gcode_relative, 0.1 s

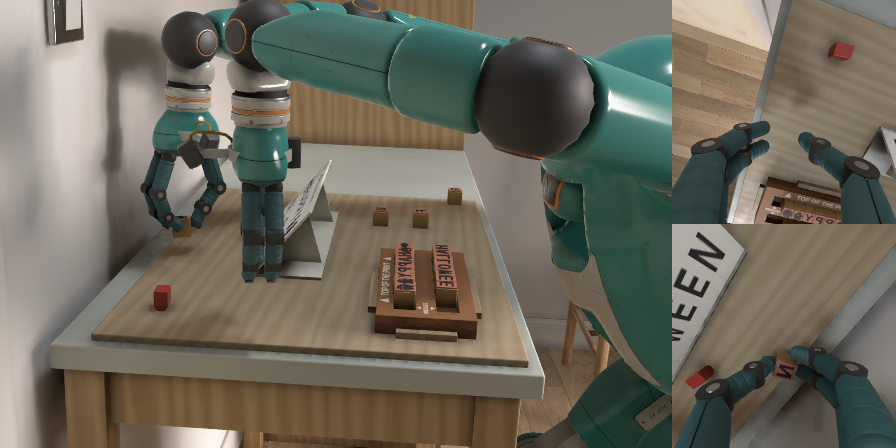R 659 -31 61, 4 2 -100, 86 51 5, 17, tips 0 -17 145, 12 15 146, -12 19 146. L 560 224 88, 1 0 -100, 9 -100 0, 31, tips 0 24 146, 12 -23 147, -12 -24 147. Base. Camera 559 1097 382, -9 -96 -28, -100 8 3

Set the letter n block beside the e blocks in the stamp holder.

T1 G91 G1 X-15.4 Y11.4 Z10.8 A0.1 B-0.9 C-0.9 S2.5
